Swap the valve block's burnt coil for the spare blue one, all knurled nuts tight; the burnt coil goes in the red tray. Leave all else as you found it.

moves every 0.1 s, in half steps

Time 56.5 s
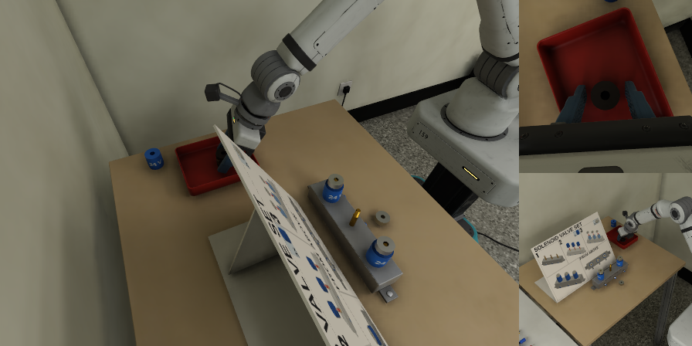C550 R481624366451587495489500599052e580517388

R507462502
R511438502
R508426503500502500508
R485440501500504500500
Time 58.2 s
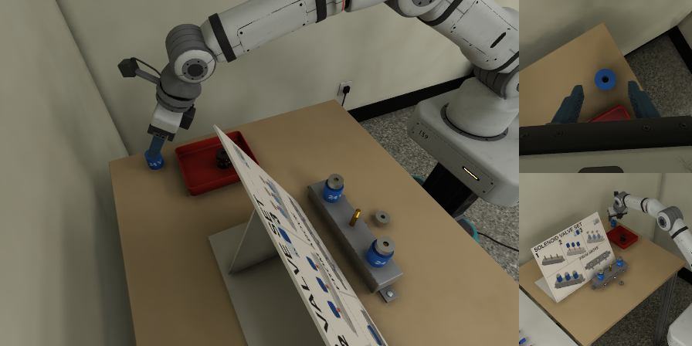C550 R447613366453588502504500600060e562539386

R494514500500502500492
R487530499
R480544499
R479546501
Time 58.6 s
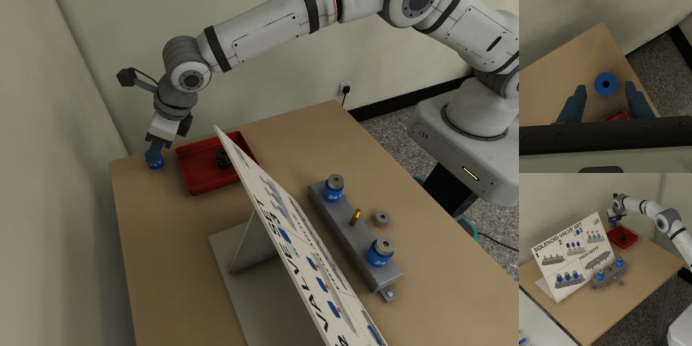C550 R444618366453588502505500600052e560544385

R479544501
R483536500
R492520501
hold
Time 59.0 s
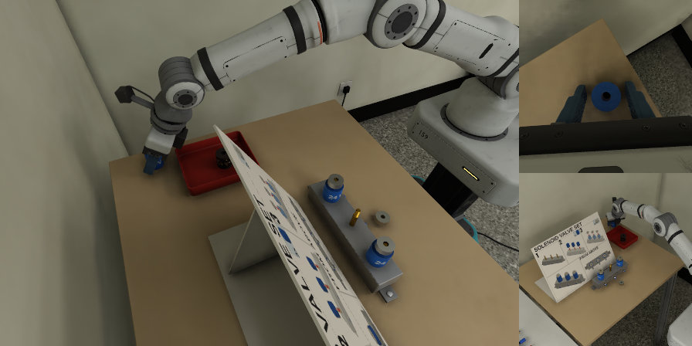C550 R441626366453588502505500600052e556552385

hold
R500498500500500500460
R500500500500500500460
R500500500500500500460
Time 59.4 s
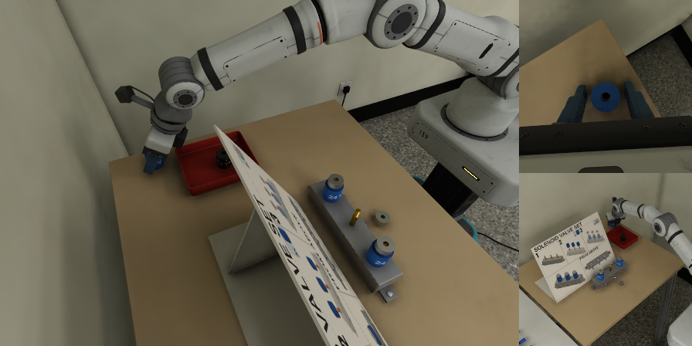C550 R441626366453588502505500600046e556552385

R500498500500500500460
R500498500500500500464
hold
hold
hold
